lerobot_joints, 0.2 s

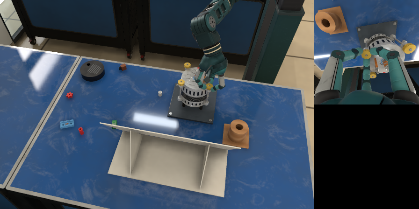R joints -67 36 62 37 -83 112, 228 502 176, 0 -1 -100, 70 -71 1, 21, tips 0 -20 151, 16 9 151, -16 9 152. Torso joints 826. Base. Camera 342 1256 981, 7 -62 -78, -100 -10 -1
{"j1.pos": -66.6, "j2.pos": 36.3, "j3.pos": 61.5, "j4.pos": 36.7, "j5.pos": -82.6, "j6.pos": 112.3, "grip.pos": 14, "thumb_x.pos": 0.0, "thumb_y.pos": -19.5, "thumb_z.pos": 151.0, "index_x.pos": 15.8, "index_y.pos": 9.1, "index_z.pos": 151.4, "middle_x.pos": -15.9, "middle_y.pos": 9.2, "middle_z.pos": 151.6, "t1.pos": 826.2, "forward.pos": 0.0, "left.pos": 0.0, "turn_left.pos": 0.0}

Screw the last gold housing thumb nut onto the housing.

{"j1.pos": -69.2, "j2.pos": 30.3, "j3.pos": 72.4, "j4.pos": 23.8, "j5.pos": -70.7, "j6.pos": 141.6, "grip.pos": 4, "thumb_x.pos": 0.0, "thumb_y.pos": -15.2, "thumb_z.pos": 149.5, "index_x.pos": 7.8, "index_y.pos": 5.1, "index_z.pos": 147.4, "middle_x.pos": -6.9, "middle_y.pos": 4.2, "middle_z.pos": 146.5, "t1.pos": 826.3, "forward.pos": 0.0, "left.pos": 0.0, "turn_left.pos": 0.0}
